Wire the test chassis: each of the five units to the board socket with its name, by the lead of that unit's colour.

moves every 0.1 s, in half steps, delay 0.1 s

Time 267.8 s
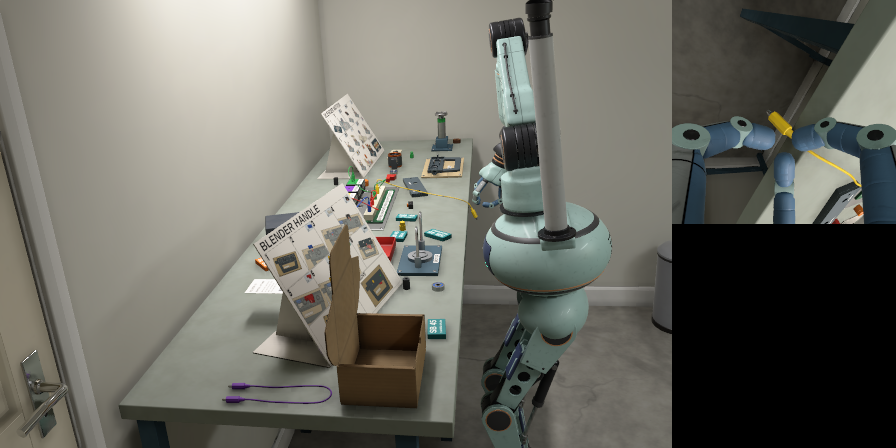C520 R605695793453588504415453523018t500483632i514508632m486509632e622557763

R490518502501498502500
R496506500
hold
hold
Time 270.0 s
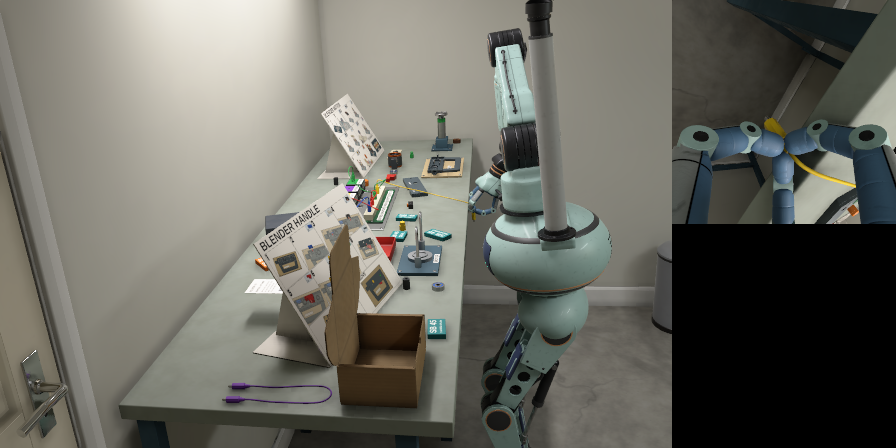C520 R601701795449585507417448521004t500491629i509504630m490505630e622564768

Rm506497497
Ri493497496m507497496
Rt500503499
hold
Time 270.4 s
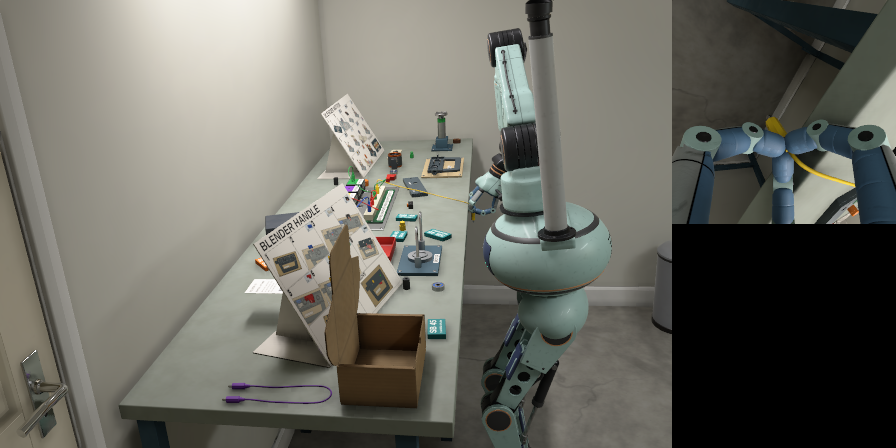C520 R601701795449585507417448521003t500492629i509504631m490504631e622564768

R500498500i492497495m508497495
R500492500t500503499
R502486499i492496495
R502474499m508496495
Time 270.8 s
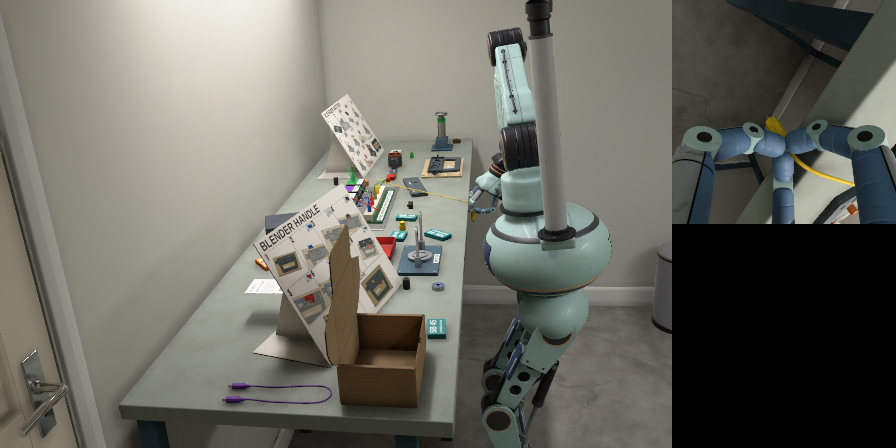C520 R601700795449585507417448521003t500493630i509504631m490505631e622563768

R500462500
R500450500t500504498
R500442500m509496494
R494440501i491496494
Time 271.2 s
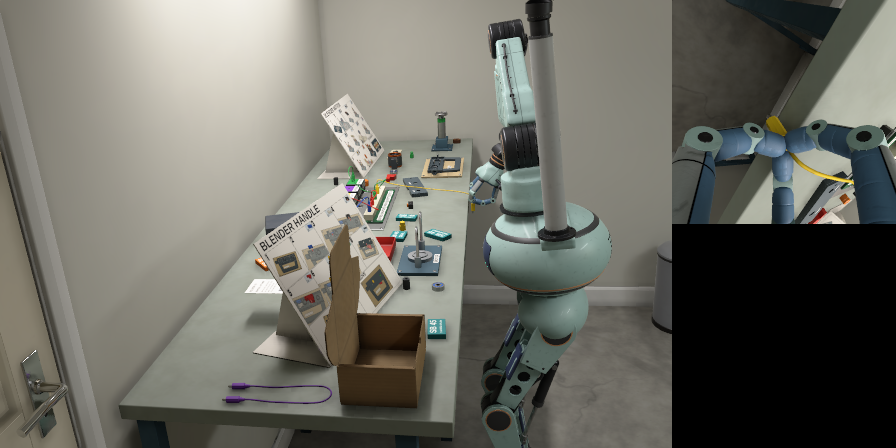C520 R601689795449586507417448521002t500493630i509504632m491504632e621555760

R486442502
R480452505
R480464505
R486480504
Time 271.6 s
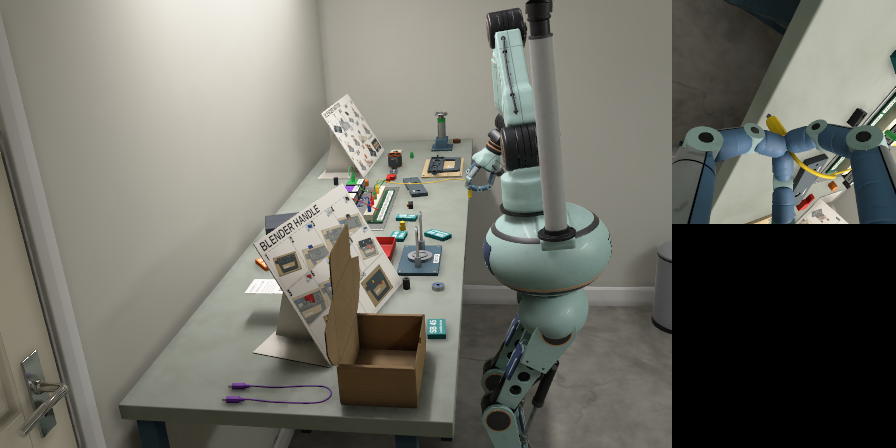C520 R598679795449586507417449521002t500493630i509504632m491504632e618549754

hold
hold
hold
R500500500501500502500
hold
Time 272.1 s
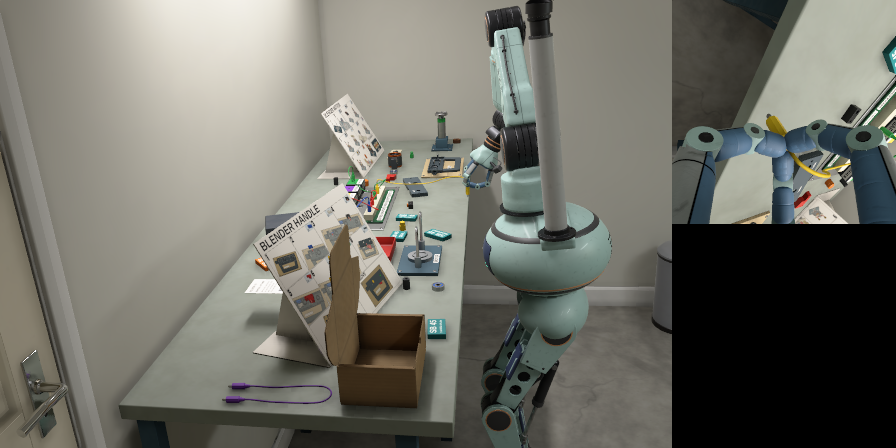C520 R597678796449585507417448521002t500493630i509504632m491504632e617547752

hold
hold
hold
hold
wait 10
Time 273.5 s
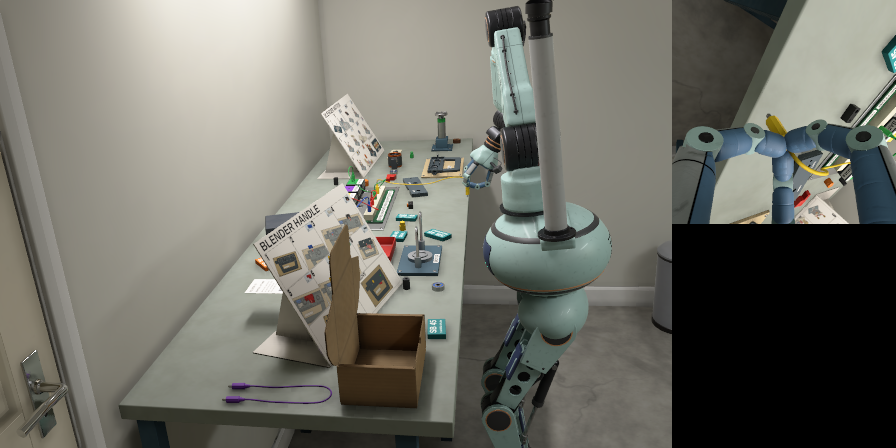C520 R597678796448585507417448521002t500493630i509504632m491504632e617547753

hold
hold
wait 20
R494482501
R488460503
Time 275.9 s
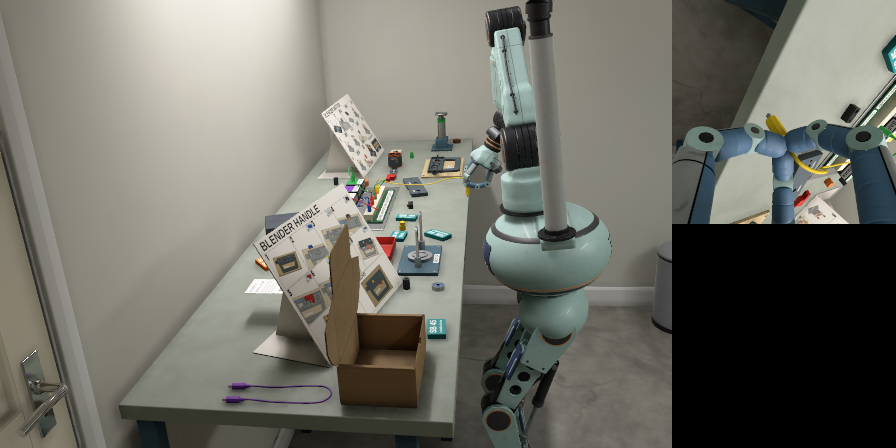C520 R597677796448585507417448521002t500494630i509504632m491504632e617547753

R476432505499504498500
R463414506498508496500
R454408506498510496500
R451412507498512496500
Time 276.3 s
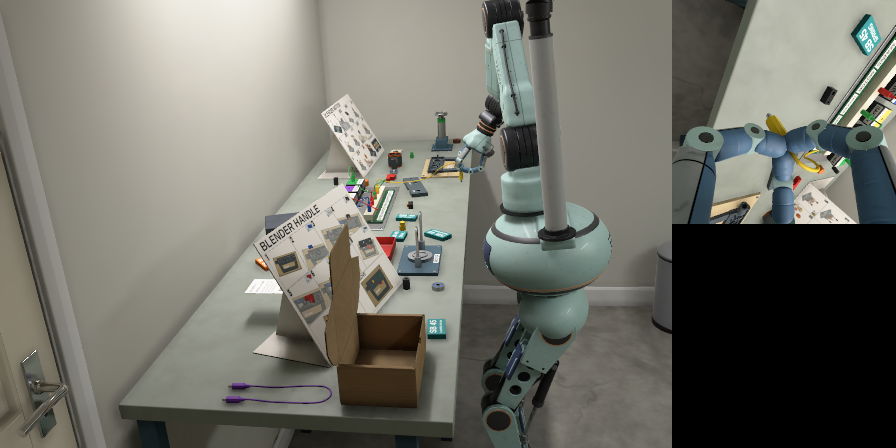C520 R591662797450586509417450524002t500494630i509504632m491504632e613540742

R449420508497514497500
R448426506496516495500
R447434504498518495500
R447438504498518496500
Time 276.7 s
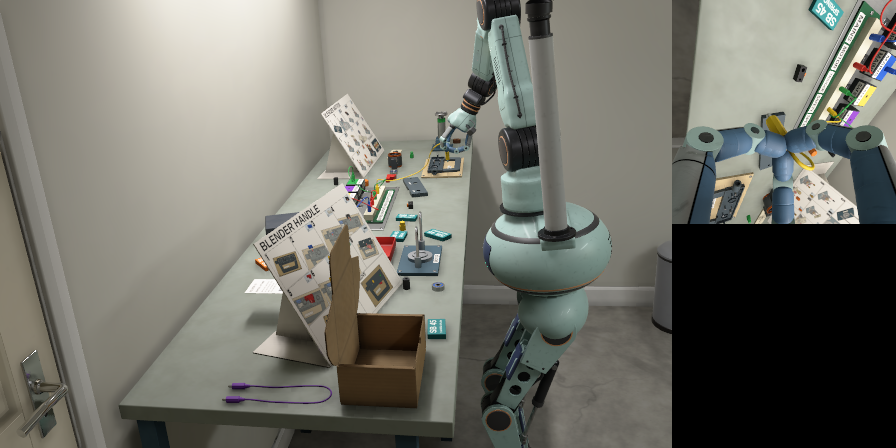C520 R579644799456589513419454536002t500494630i509504632m491504632e606532724

R449442504498518496500
R452446505497518497500
R453452504497518497500
R451454503498520496500
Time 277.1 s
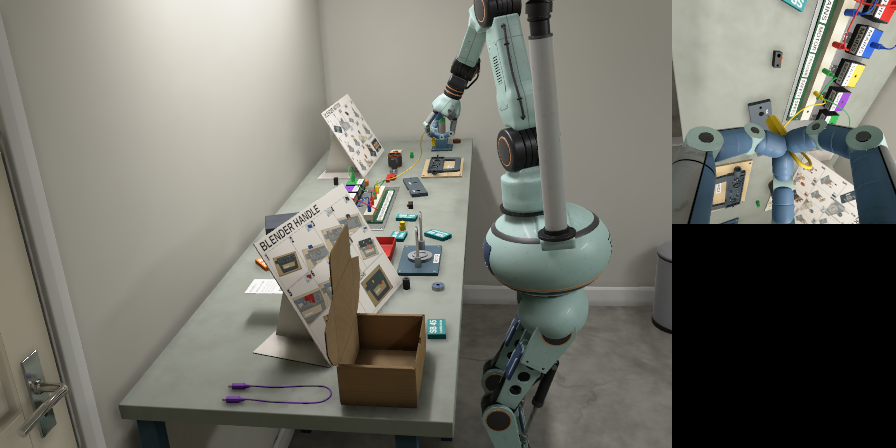C520 R569633800460590517422457546002t500494630i509504632m491504632e604530717

R453458502498520496500
R453458502497520497500
R455462503497522499500
R455464503497522499500
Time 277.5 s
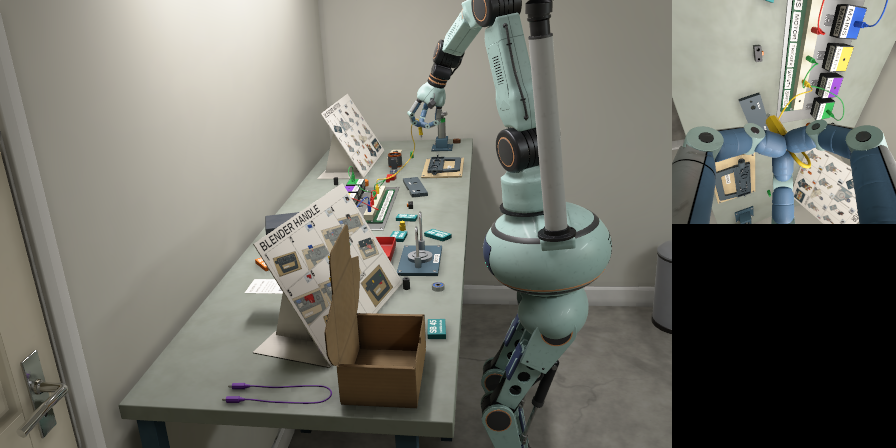C520 R559624801466592521429460558002t500494630i509504632m491504632e602529712

R454466501497522499500
R453470499497524499500
R456474500497526499500
R458478499497526499500
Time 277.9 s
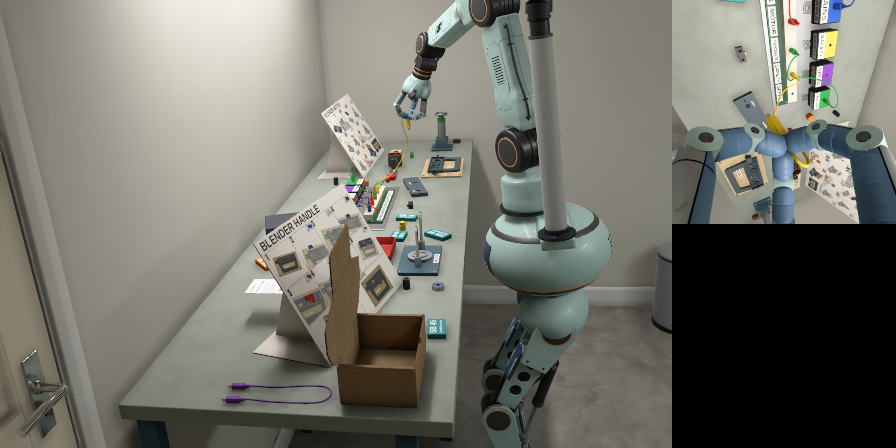C520 R549616801472593525441463572002t500494630i509504632m491504632e600529711

R458482499496528500500
R457484498496530500500
R459490497496530502500
R461494496496530502500
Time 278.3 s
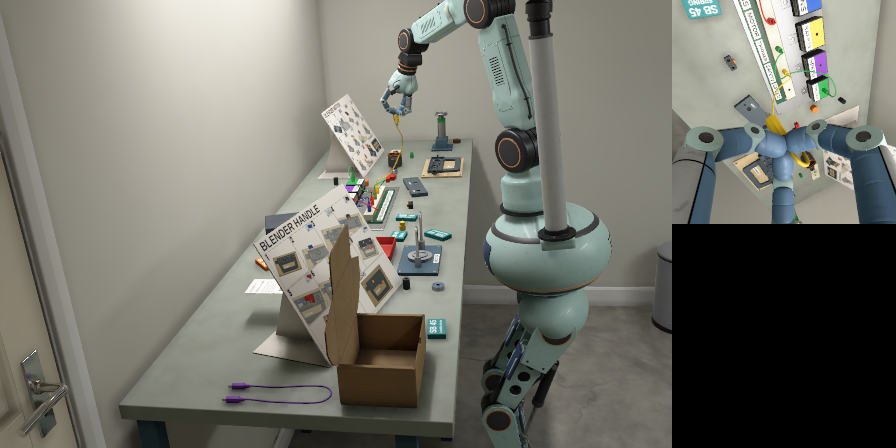C520 R541613801478593528456465583002t500494630i509504632m491504632e598530712

R463496495496532502500
R463500497496534502500
R463504497497536499500
R462506498497536499500
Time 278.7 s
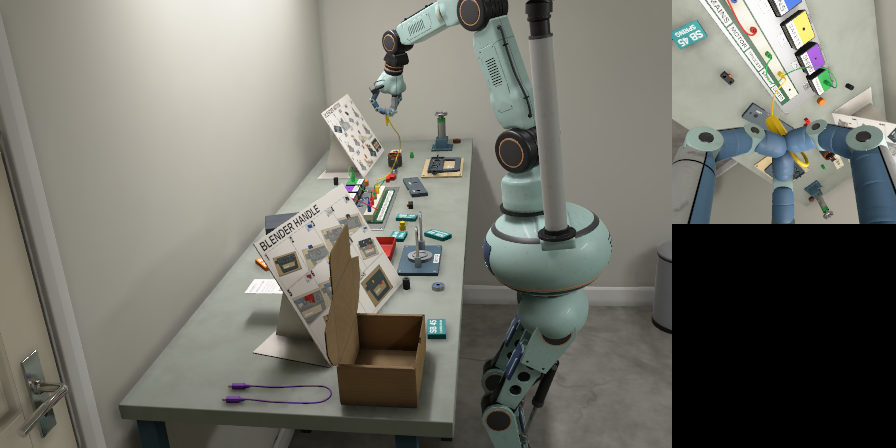C520 R533613801484594530477467592002t500494630i509504632m491504632e594531714

R460512499500536500500
R460516499500536500500
R459524501502536499500
R457532507501536497500
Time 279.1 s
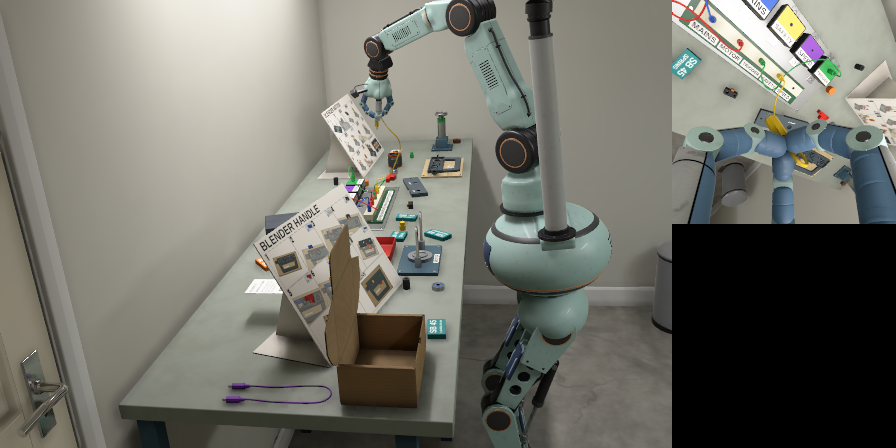C520 R525616801494594533503467594002t500494630i509504632m491504632e587534718

R452540511503536497500
R448548515505538496500
R443558520506536495500
R440568523508536494500
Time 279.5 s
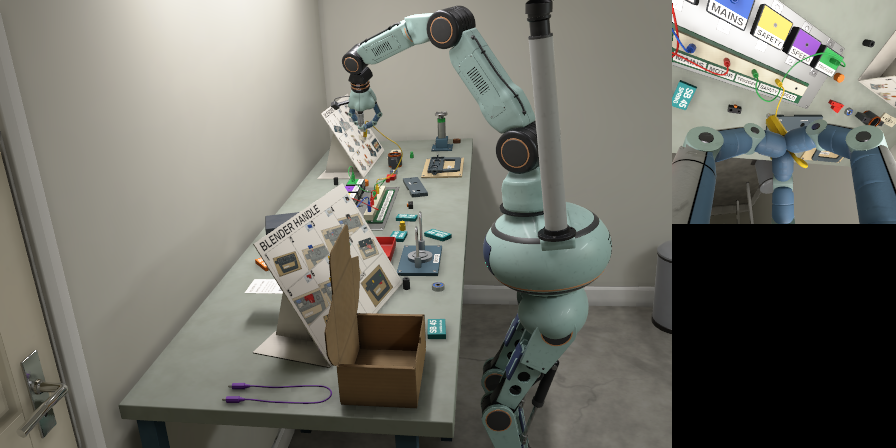C520 R514625804507593535527464589002t500494630i509504632m491504632e575542725

R439578526510536493500
R441586525513534494500
R445594525513528494500
R453600522511524495500
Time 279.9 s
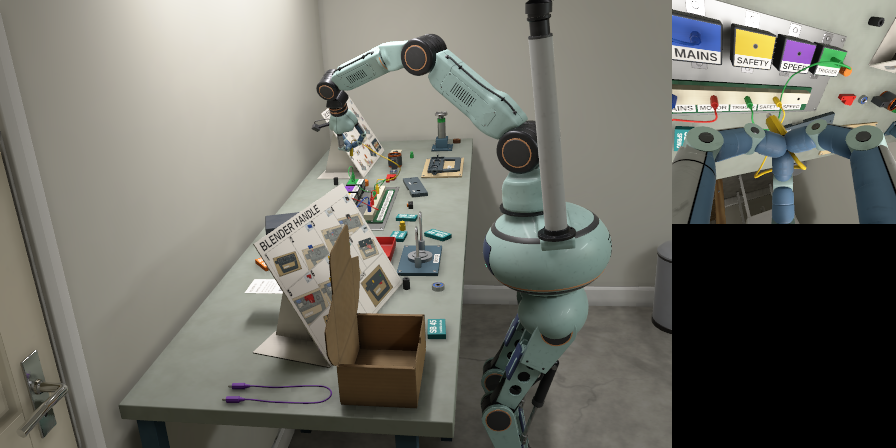C520 R501645810523589539548455575002t500494630i509504632m491504632e553565736

R462602517509518496500
R475596513505512498500
R488576508504506498500
R495550502503502501500
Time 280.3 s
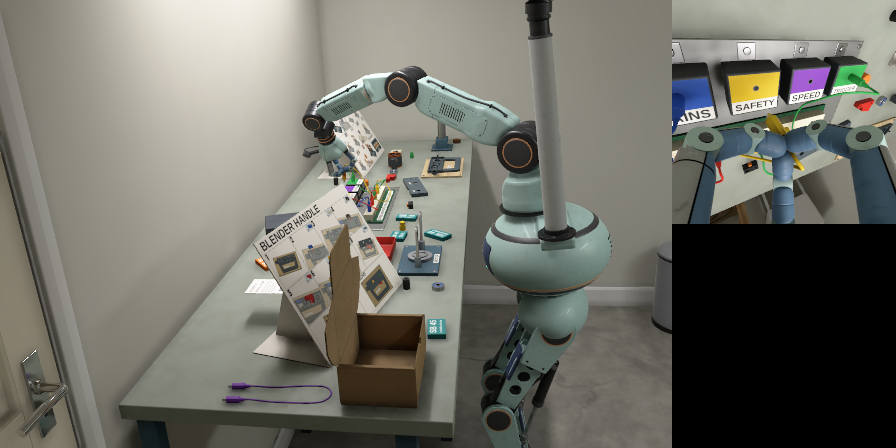C520 R495663813530587540554450568002t500494630i509504632m491504632e545581740

R498526501
hold
hold
hold
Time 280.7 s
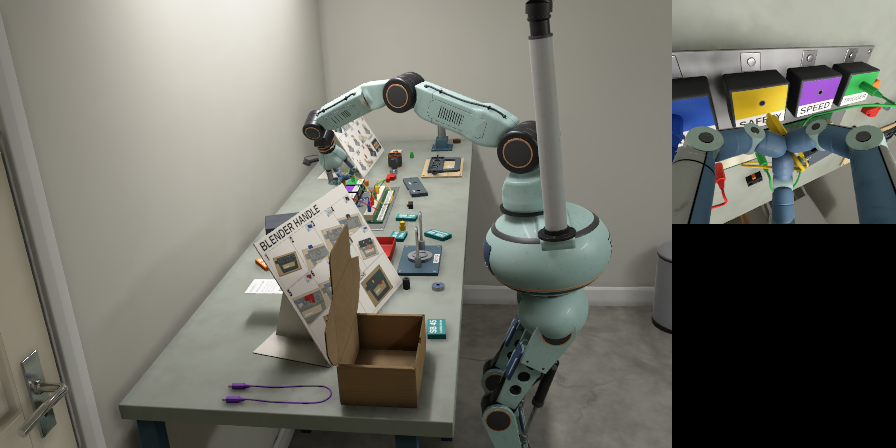C520 R495668813530587540555450567002t500494630i509504632m491504632e543585741

hold
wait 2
R492508502497502497500
R487514501494504496500
R492514502
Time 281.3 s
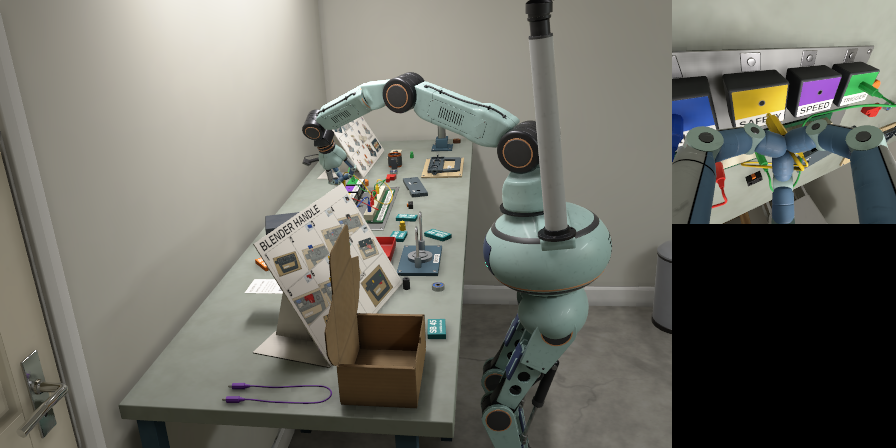C520 R494669813531587539555451567002t500494630i509504632m491504632e542590742

R498504501499502498500
R500498500
hold
hold
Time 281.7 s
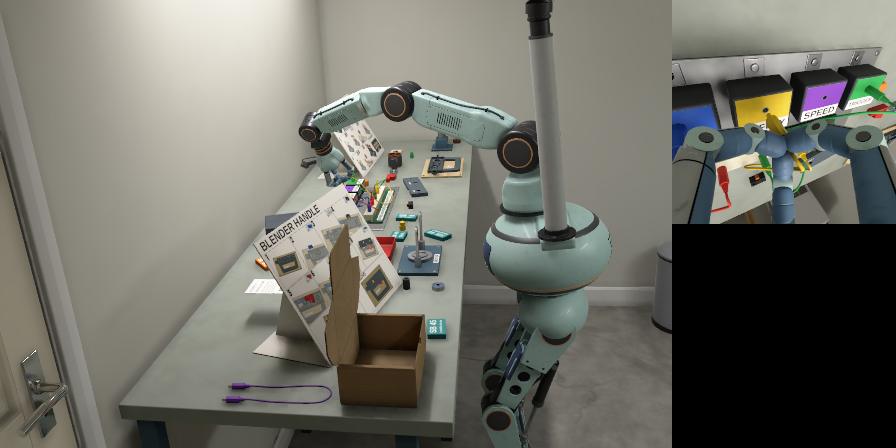C520 R493670813532587537555451567002t500494630i509504632m491504632e542592742

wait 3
R500506500
R500514500
R504516500
R510512502
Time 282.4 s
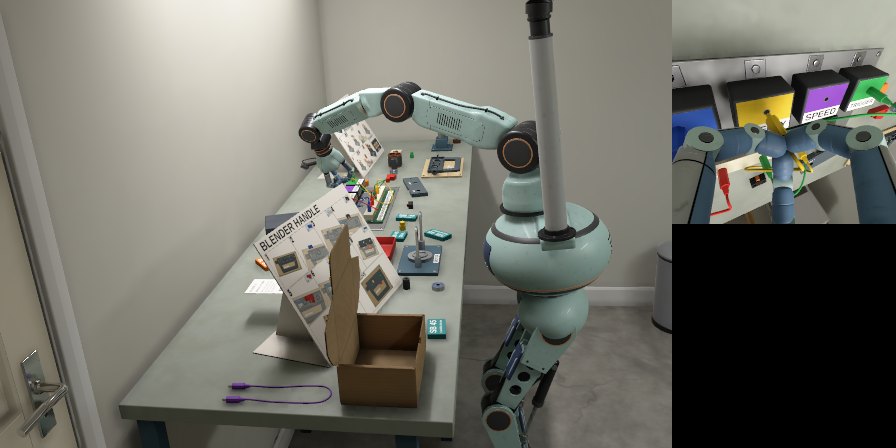C520 R493672813532587537555451567002t500494630i509504632m491504632e542593742

R510508502
R507508501
R504510500
R500510500
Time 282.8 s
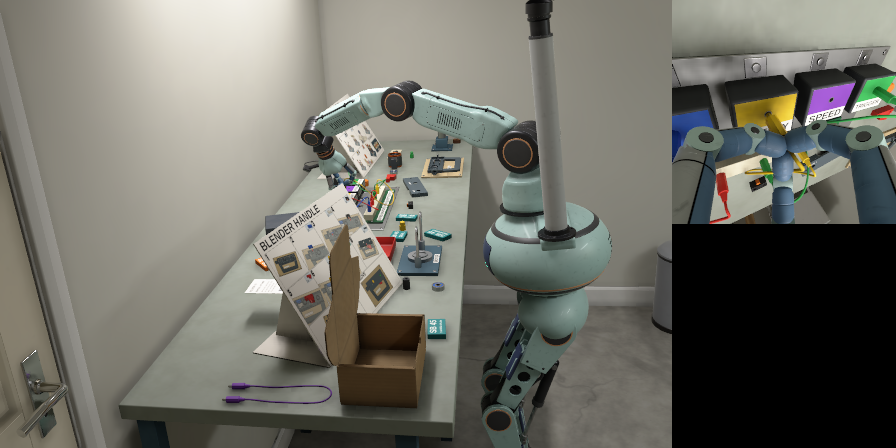C520 R495674814532587537555451567001t500494630i509504632m491504632e542592742

hold
hold
R500506500
hold
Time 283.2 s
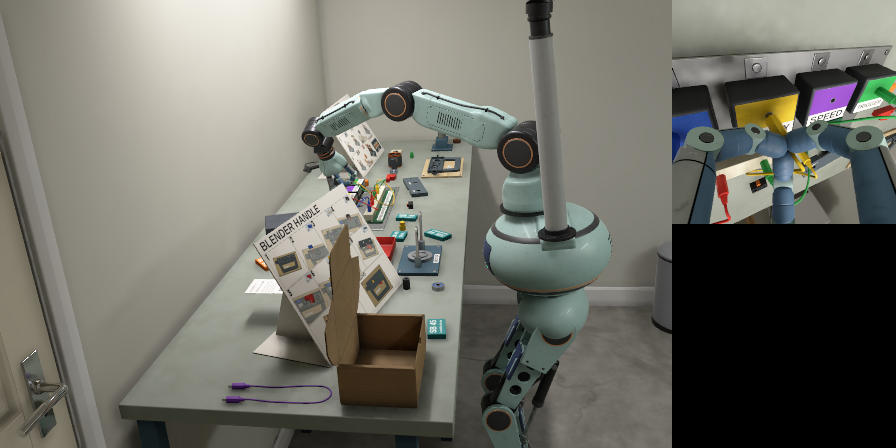C520 R495674814532587537555450567001t500494629i509505632m491504632e542592743

Rt500504498i489494492m511495492
R500510500t500507496i485492488m515492488
R499514498t500508495i485492487
R499516498
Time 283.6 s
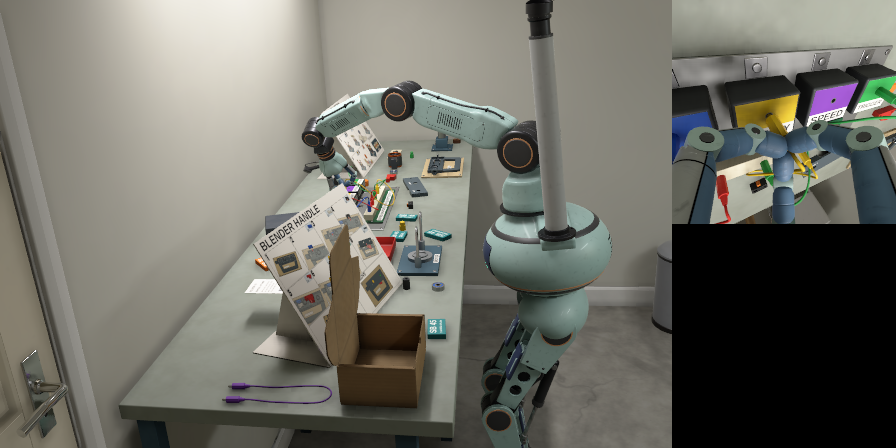C520 R495675814532587538555450567001t500494629i509505632m491505632e542592743

R499518498m516491487
R500520500
R500522500
R497520499
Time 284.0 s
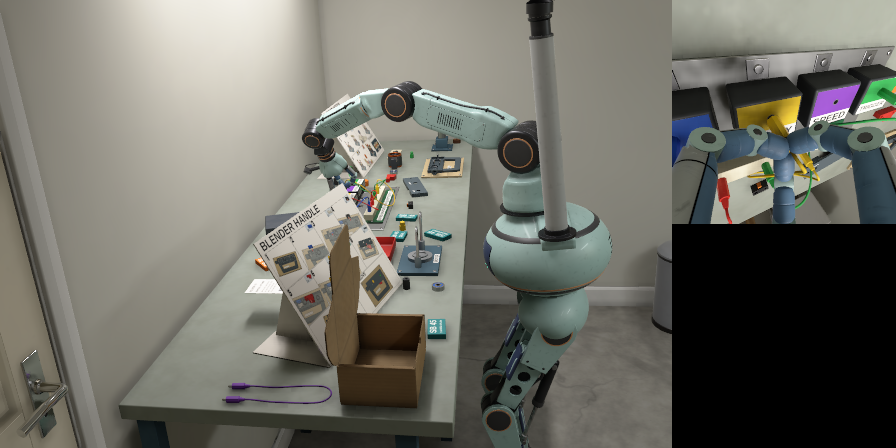C520 R495675814532587538555450567001t500496628i509506632m490506632e542592743

R493520499
hold
hold
hold
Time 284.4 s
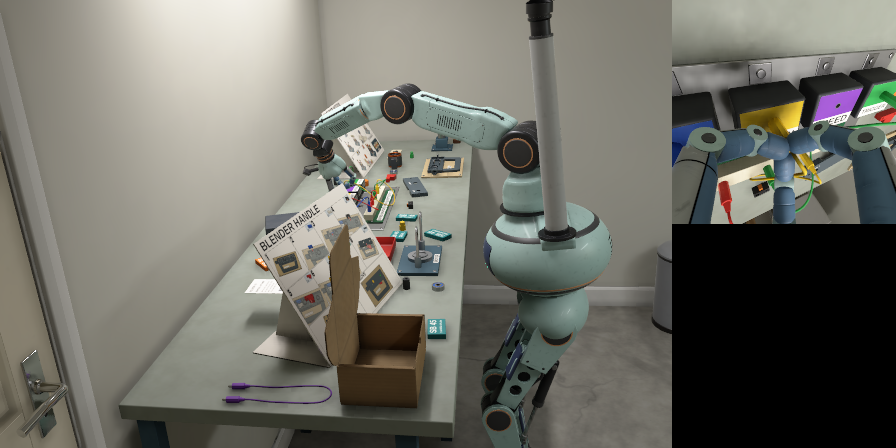C520 R495676813532587538555450567001t500496628i509506632m490506632e541594743

R500508500
R502504499
R500500500498500501500
R501498502
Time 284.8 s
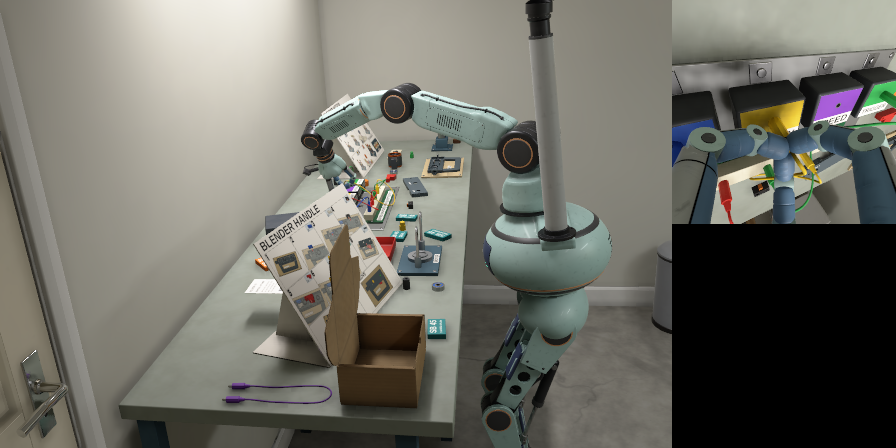C520 R495676813532587538555450567001t500496628i509506632m491505633e541593742

hold
R500498500t500507496i484491487
Rt500502498i489494491m511494490
Rt500494501i499499496m502500496
Rt500488503i506503499m495504499
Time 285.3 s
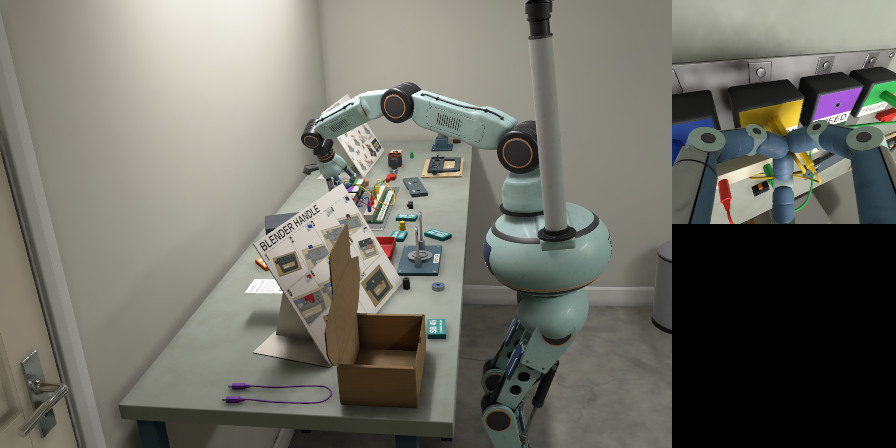C520 R495676813532587537555451567001t500495629i509505633m491505633e542593743

Rt500487503i507505500m493506500
Rt500491503i508506502m492506502
Rt500497501i504503501m496503501
Ri501501501m499500501
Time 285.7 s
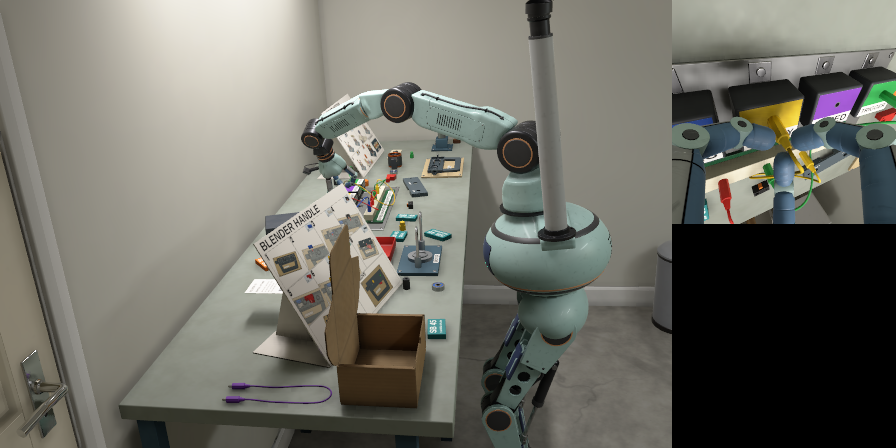C520 R495676813532587537555451567020t500482632i516509632m484509632e542593743

hold
Rm501499500
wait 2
R500486500t500495500i504502500m496503500
R500472500
R502462499
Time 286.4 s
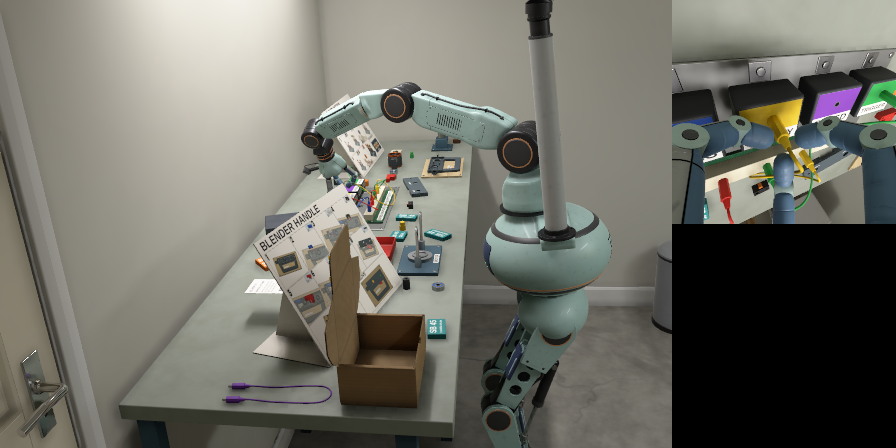C520 R495675813532587537555451567021t500481633i516510633m484509633e542592742

R503456501
R504442500500498500500
R509426500499498503500
R519410498499496507500
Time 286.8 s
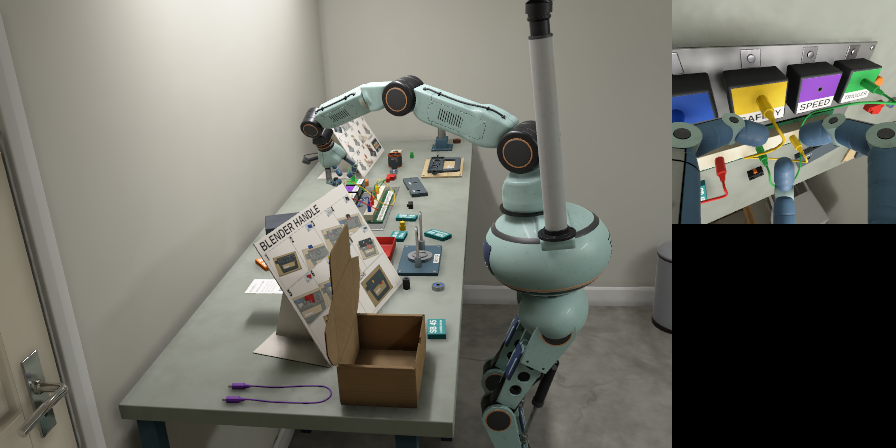C520 R495663813531587537555451568030t500477632i520511633m480512633e545583741

R530400499498492510500
R541394499496488515500
R549398497497488517500
R556402497498486519500
